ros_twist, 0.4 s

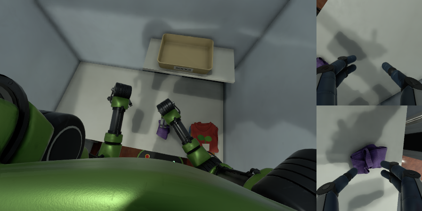R 355 23 88, -31 0 -95, -95 -1 31, 50, tips 0 -34 146, 12 33 147, -12 33 147. L 422 283 171, 0 0 -100, 74 67 0, 56, tips 0 37 146, 12 -36 147, -12 -36 147. Base. Camera 90 12 967, 39 7 -92, 19 -98 0

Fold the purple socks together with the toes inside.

right_twist: {linear: {x: -0.027, y: 0.012, z: -0.070}, angular: {x: 0.00, y: 0.01, z: 0.00}}
right_gripper: {position: 0.050}
right_thumb: {thumb_x: 0.000, thumb_y: 0.000, thumb_z: 0.000}
right_index: {index_x: 0.000, index_y: 0.000, index_z: 0.000}
right_middle: {middle_x: 0.000, middle_y: 0.000, middle_z: 0.000}
left_twist: {linear: {x: 0.000, y: 0.000, z: 0.000}, angular: {x: 0.00, y: 0.00, z: 0.00}}
left_gripper: {position: 0.056}
left_thumb: {thumb_x: 0.000, thumb_y: 0.000, thumb_z: 0.000}
left_index: {index_x: 0.000, index_y: 0.000, index_z: 0.000}
left_middle: {middle_x: 0.000, middle_y: 0.000, middle_z: 0.000}
cmd_vel: {linear: {x: 0.000, y: 0.000}, angular: {z: 0.000}}
